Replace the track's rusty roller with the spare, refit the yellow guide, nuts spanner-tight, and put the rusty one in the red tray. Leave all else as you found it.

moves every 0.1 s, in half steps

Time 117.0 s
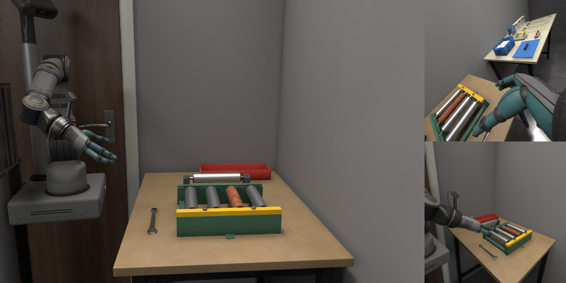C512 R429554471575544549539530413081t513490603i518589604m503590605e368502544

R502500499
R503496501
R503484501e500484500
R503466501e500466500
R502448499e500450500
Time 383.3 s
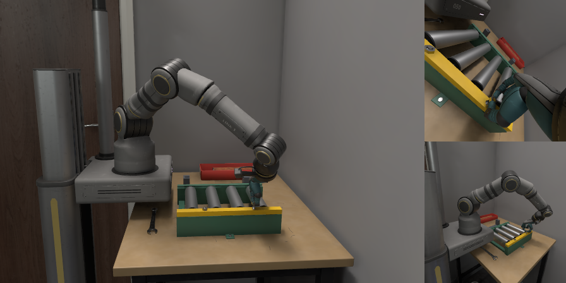C512 R529596477500600500497500600004t515526590i515548591m506538553e471507475

R501508496500492500500
R500508498500482500500
R500506500500472500500
R500504500500468500500
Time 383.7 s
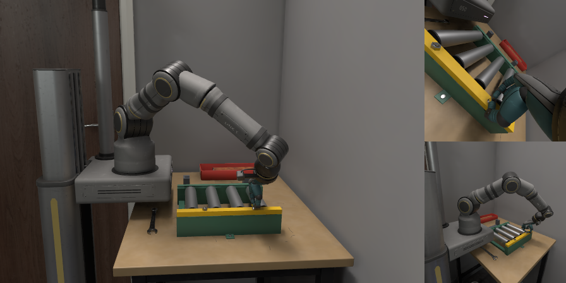C512 R529597477500600500490500599004t515526590i515548592m506538552e473509474

R500506500500474500500
R500504500500482500500
R500506500500496500500
R500506498500506500500
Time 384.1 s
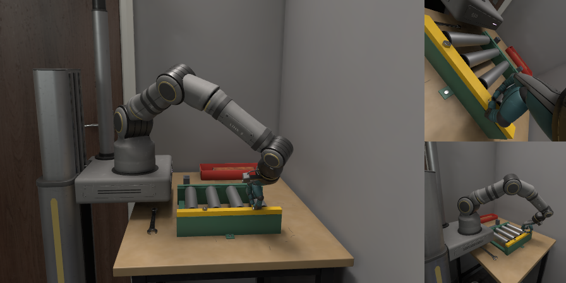C512 R529598477500600500478500598004t515527590i515548592m506538552e475511475

R502504498500512500500
R502502498500514500500
hold
hold
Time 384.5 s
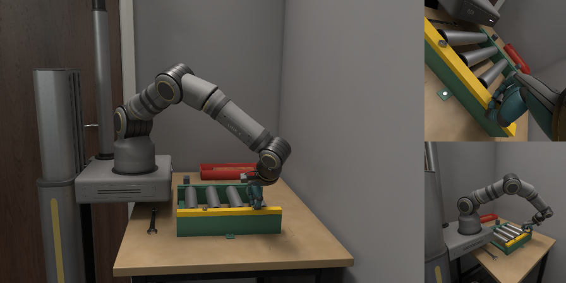C512 R529598477500600500484500599004t515527591i515548592m506538552e474511474

hold
R500502498
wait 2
R500502498498522500500t501510496i502490494m500499501
R500502498498550500500t502515492i503486490
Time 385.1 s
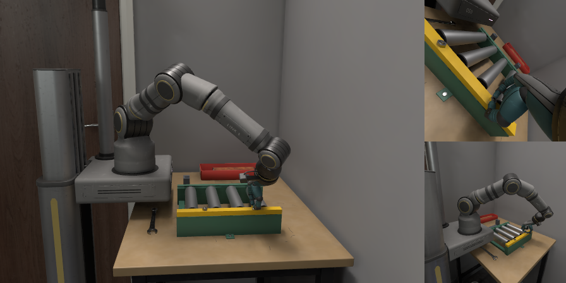C512 R529598477500600500487500599004t515527591i515548592m506538553e473510474

R500502498500590500500
R500500498500622500500t502516492i503485490
R498500498502646500500i503485491m500501499
R498500498502656500500
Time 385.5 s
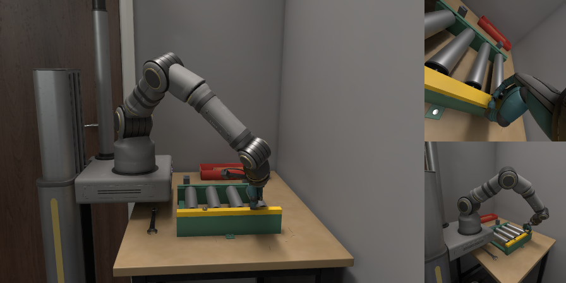C512 R529598477501600500542500591003t516527590i516547591m506537553e465502474

R498500498502660500500
R498500498502662500500
R496504499500662502500
R492504501501660504500
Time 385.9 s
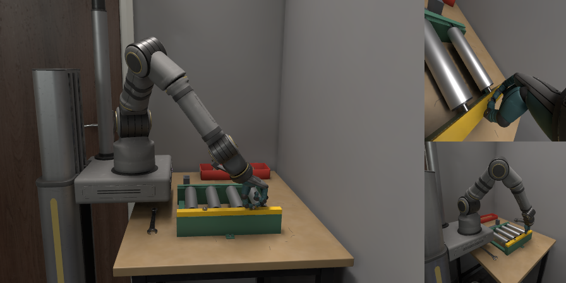C512 R529598476502600500597498526004t516525591i516545591m506538552e453494477

R492502501501660506500
R492500503501660504500
R494498501500660500500
R495498503498660498500e587534502
